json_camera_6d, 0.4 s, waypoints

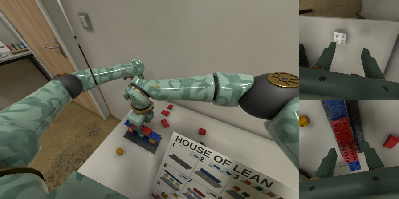R -30 119 459, 0 70 72, 49 -62 61, 52. L -64 -13 643, 1 70 72, 63 -56 54, 52. Base. Camera 1302, 0 -70 -71
{"right": {"position": [-0.030, 0.119, 0.459], "rotation": [-0.870, -0.354, 0.344, 0.493, -0.622, 0.608], "gripper": 0.052}, "left": {"position": [-0.064, -0.013, 0.643], "rotation": [-0.778, -0.447, 0.442, 0.628, -0.562, 0.538], "gripper": 0.052}, "base": [0.000, 0.000, 0.000]}

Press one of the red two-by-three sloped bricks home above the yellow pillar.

{"right": {"position": [0.046, 0.102, 0.457], "rotation": [-0.766, -0.460, 0.450, 0.643, -0.545, 0.538], "gripper": 0.052}, "left": {"position": [-0.063, -0.013, 0.643], "rotation": [-0.778, -0.448, 0.441, 0.628, -0.562, 0.538], "gripper": 0.052}, "base": [0.000, 0.000, 0.000]}
